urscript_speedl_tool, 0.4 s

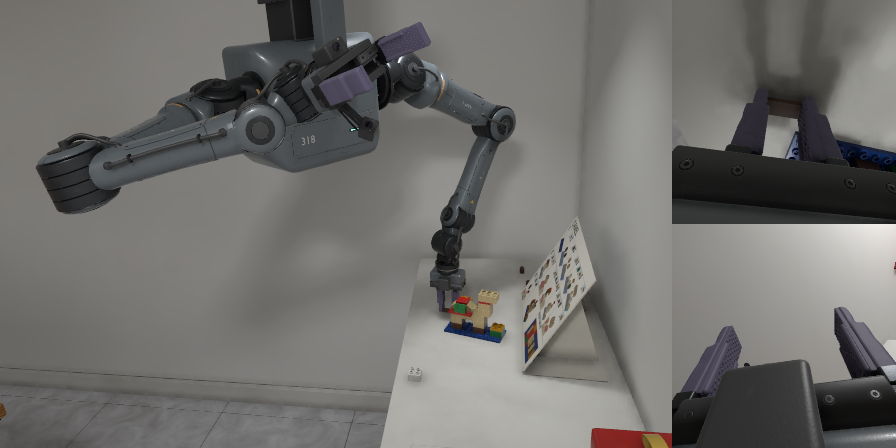R 58 40 656, 56 -23 -80, -71 36 -60, 94. L 259 825 1468, 0 100 0, 89 0 -46, 31. Base. Camera 848, -3 34 94, 100 10 0

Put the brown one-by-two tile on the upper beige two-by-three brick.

speedl(in_tool([0.000, 0.000, 0.000, 0.00, 0.00, 0.00]), a=5) # right
rq_move(0) # right
speedl(in_tool([-0.029, 0.053, -0.142, 0.00, 0.00, -0.83]), a=5) # left
rq_move(253) # left
set_base([0.000, 0.000, 0.000])
